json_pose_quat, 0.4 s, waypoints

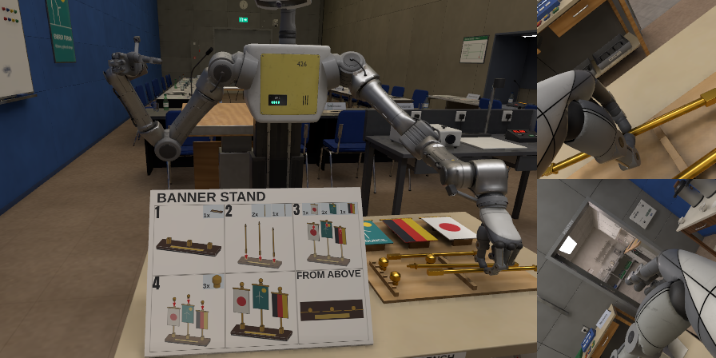R 301 -489 507, 73 68 5, 68 -74 -2, 104, tips 9 -10 133, 25 112 135, 7 113 135, -11 113 131. L 809 339 47, -1 -7 -100, -100 10 0, 0, tips 18 -42 122, 19 -59 123, 7 -47 71, -11 -45 63. Base. Camera 1481 -293 509, -94 15 -31, 15 99 2
{"right": {"position": [0.301, -0.489, 0.507], "rotation": [0.269, -0.643, -0.245, -0.674], "gripper": 0.104, "thumb": [0.009, -0.010, 0.133], "index": [0.025, 0.112, 0.135], "middle": [0.007, 0.113, 0.135], "ring": [-0.011, 0.113, 0.131]}, "left": {"position": [0.809, 0.339, 0.047], "rotation": [0.027, 0.671, -0.741, 0.026], "gripper": 0.000, "thumb": [0.018, -0.042, 0.122], "index": [0.019, -0.059, 0.123], "middle": [0.007, -0.047, 0.071], "ring": [-0.011, -0.045, 0.063]}, "base": [0.000, 0.000, 0.000]}

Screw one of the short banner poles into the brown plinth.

{"right": {"position": [0.301, -0.490, 0.507], "rotation": [0.269, -0.642, -0.245, -0.674]}, "left": {"position": [0.809, 0.339, 0.066], "rotation": [0.029, 0.670, -0.741, 0.026], "thumb": [0.021, -0.065, 0.110], "index": [0.024, -0.038, 0.108], "middle": [0.007, -0.048, 0.068], "ring": [-0.011, -0.046, 0.060]}, "base": [0.000, 0.000, -0.001]}
